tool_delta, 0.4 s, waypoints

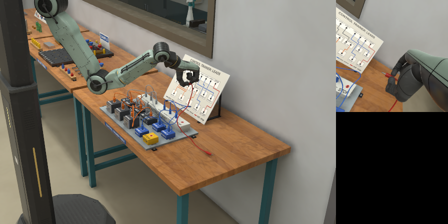R 110 764 1848, 17 98 12, 85 -21 48, 0, tips 25 46 129, 24 70 131, 8 54 75, -13 52 67. Base. Camera 1078, 0 44 90, 100 -1 0

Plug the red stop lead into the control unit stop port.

R517507506486488474501t502514491i502488495m500500501r500500501 B500500500
